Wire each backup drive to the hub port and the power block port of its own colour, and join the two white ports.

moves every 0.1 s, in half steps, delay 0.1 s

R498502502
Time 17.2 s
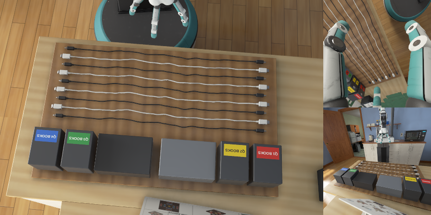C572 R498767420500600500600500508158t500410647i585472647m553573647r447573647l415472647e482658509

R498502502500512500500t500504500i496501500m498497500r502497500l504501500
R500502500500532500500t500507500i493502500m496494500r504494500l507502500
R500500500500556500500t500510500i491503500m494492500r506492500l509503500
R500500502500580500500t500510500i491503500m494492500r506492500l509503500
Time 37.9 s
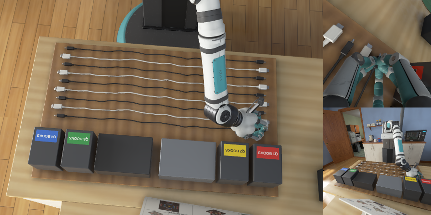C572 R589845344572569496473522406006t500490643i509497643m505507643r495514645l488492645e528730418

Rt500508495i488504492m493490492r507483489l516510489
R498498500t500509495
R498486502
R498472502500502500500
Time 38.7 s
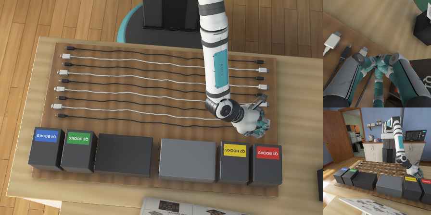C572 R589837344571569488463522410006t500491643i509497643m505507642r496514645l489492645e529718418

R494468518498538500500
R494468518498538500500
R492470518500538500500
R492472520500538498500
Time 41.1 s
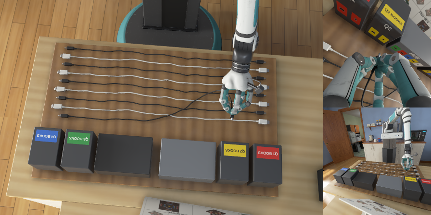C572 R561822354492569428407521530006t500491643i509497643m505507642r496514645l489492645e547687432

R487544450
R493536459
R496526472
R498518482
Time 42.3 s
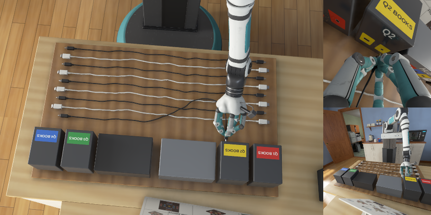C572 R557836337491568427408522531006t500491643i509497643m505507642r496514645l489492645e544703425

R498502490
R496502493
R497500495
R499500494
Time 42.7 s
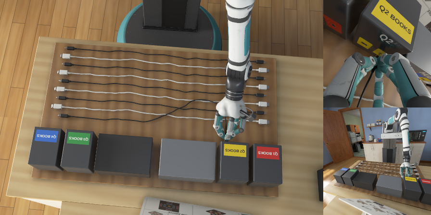C572 R557836335491568427408522532006t500491643i509497643m505507642r496514645l489492645e543704424

R498500492
R498500492
R498500492
R498500492
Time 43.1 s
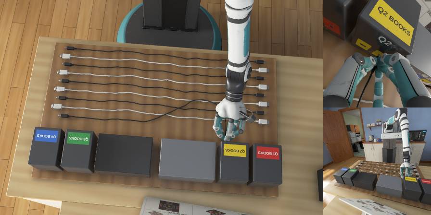C572 R556836334491568427408522532005t500491643i509497643m505507642r496514645l488492645e543704424

hold
hold
hold
R499496496494500501500t500506496i490503494m495493494r505487492l512507492
R498494498488498501500t500502499i497501498m498497498r502495498l504503498
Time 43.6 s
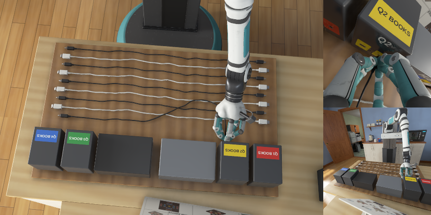C572 R556836334491568427408522532005t500491643i509497643m505507642r496514645l488492645e543704424

R498494498486498501500t500499500i501500500m500501500r499500500l499500500
R497494497486498501500m501501500
R498494498486498501500t500500499r500500499
R498496500488498501500t500500499i500500499m501501500l500500499
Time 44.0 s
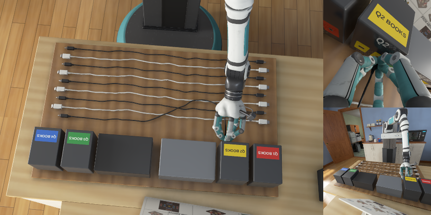C572 R556834333491562422407524529010t500489644i511496644m506508643r494516646l486492646e543705424

R498494500488498501500t500498500i502499500m502502500r499501499l499499499
R498494502488496501500t500492501i507498501m505507502r495504500l493499500
R499498513488496501500t500488502i510497502m507509503r493505501l490499501
R499502523488498501500t500489502i510497502m507509503r493504501l492501501
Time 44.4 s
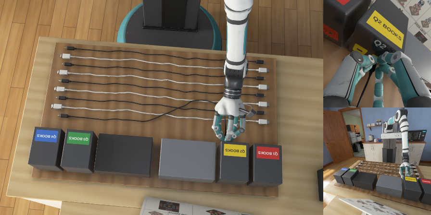C572 R556833333493554416407526525015t500486644i514495644m508511643r493517645l484491645e544707424

R502508528i507498502m505506502r495502501l495501501
R503512526t500497501
R502518520498500500500i502499501m501502501
R501520514
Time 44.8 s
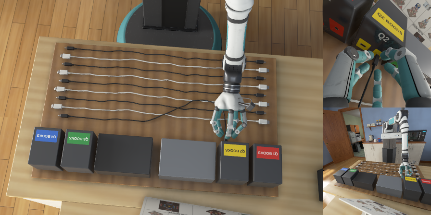C572 R557834337493550414406527522034t500475646i523493646m514520646r486521646l476492646e545708424

R499516506r499500500
R498510502m501501500
hold
hold
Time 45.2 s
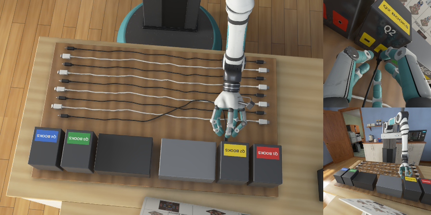C572 R557837339493549413406527522035t500474646i524492646m515521646r485521646l476492646e546711424

hold
R498502500t500503500i497501500m498497500r502498500l502501500
R498502498t500505500i496501500r503496500l504502500
R497502497m497496500
R497500497t500501500i499501500m499498500r501499500l502501500
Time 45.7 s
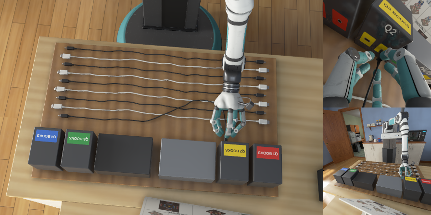C572 R557838339493549413406527522030t500478647i522493646m514519646r487519647l478493646e546712424

R498500492t500504498i494502497m496495497r503495497l505502497
R497500488t500501500i499500500m499499500r501499500l501500500
R497500488t500502499i498501499m498498499r502498499l502501499
R496500493t500506497i492503496m495493496r505493496l508503496
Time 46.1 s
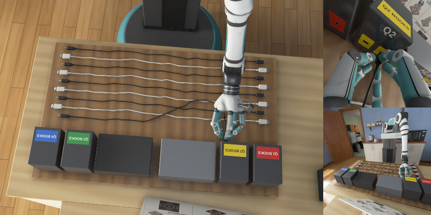C572 R556838336493549413406527522023t500481646i518494645m511516645r489516646l481494645e546712424

R499500496t500512494i484505491m490486491r510486491l517505491
Rt500512494i483505490m490486490r510486490l517505490
Ri489504493m493490493r508490492l511503493
Rt500492504i508497505m506508505r495508505l491497506
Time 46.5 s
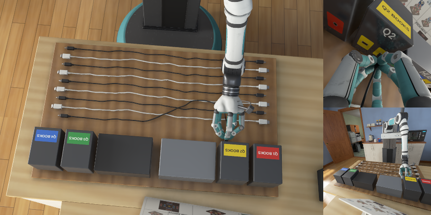C572 R556838336493549413406527522008t500487643i512496642m507510642r493508641l490497641e545713424

Rt500490505i510497506m507509506r494511507l488495507
R498498498t500492504i510497505m506508505r495509506
Rt500504498i495502498m497495498r503497498l505501498
Rt500509496i490503495m494491495r506492495l510503495
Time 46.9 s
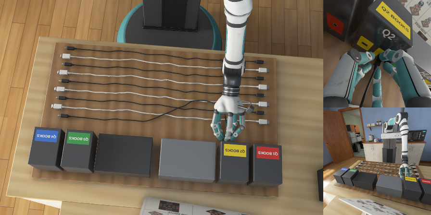C572 R556838335493549413406527522026t500479647i520493647m512517647r488517647l480493647e545712424

Rt500502500i498500500m499499500r501499500l502501500
Rt500502502i500500502m500500502r498503502l497499502
Ri504499503m503504503
Rt500504501i503499501
